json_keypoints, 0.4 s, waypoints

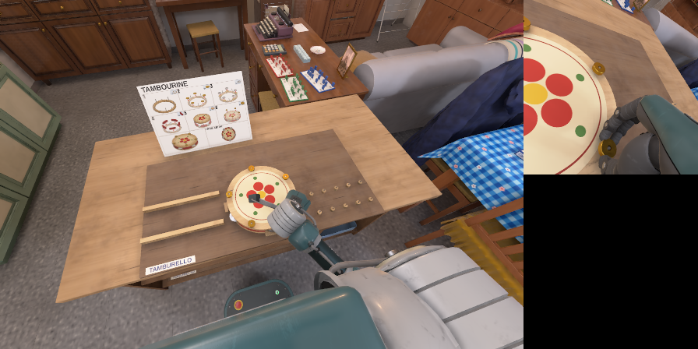R 347 -183 77, 0 0 -100, 72 -69 0, 15, tips 12 32 124, 25 60 124, 7 64 125, -10 43 56, -22 42 51. Base. Camera 118 -21 723, 52 -14 -84, -27 -96 0
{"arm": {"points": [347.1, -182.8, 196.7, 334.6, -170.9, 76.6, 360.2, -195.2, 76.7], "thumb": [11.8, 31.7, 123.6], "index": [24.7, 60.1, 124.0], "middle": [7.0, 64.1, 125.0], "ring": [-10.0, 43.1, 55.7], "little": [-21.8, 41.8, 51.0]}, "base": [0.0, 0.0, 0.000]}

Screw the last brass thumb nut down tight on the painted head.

{"arm": {"points": [347.7, -183.0, 197.5, 335.6, -171.5, 77.5, 360.1, -195.1, 77.6], "thumb": [11.4, 31.3, 123.7], "index": [25.3, 60.1, 123.9], "middle": [6.5, 64.3, 125.3], "ring": [-10.4, 42.7, 55.7], "little": [-21.4, 41.5, 51.2]}, "base": [0.0, -0.1, 0.001]}
